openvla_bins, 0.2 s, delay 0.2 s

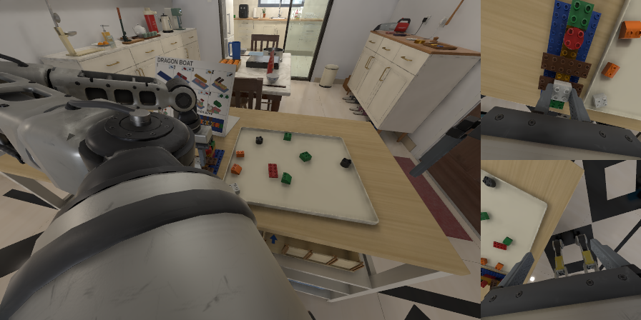R 306 51 209, 0 71 70, 47 62 -63, 110. L -137 3 509, -1 72 70, 99 12 -11, 31. Base. Head 62 44. Camera 445, 0 -71 -70

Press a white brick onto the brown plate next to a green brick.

128 128 128 128 128 128 255 128 129 129 128 128 128 0 128 128 128 128 128
